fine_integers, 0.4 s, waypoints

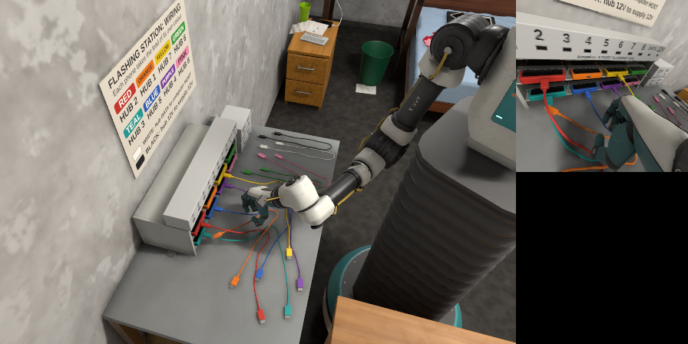R 436 -413 844, 36 -7 -93, -21 -98 0, 10, tips 18 28 106, 18 65 108, 7 43 75, -10 40 66, -21 39 59. Base. Camera 846 45 1768, -45 -47 -76, -72 69 0
43551,-41330,84352,30340,-3185,5824,1047,1770,2843,10633,1781,6473,10793,662,4307,7458,-968,4016,6594,-2132,3946,5931,0,0,0

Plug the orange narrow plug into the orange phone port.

45956,-42168,81418,30342,-3185,5829,1081,1765,2844,10630,1786,6505,10781,662,4367,7398,-969,4020,6609,-2113,3948,5933,-1,5,0
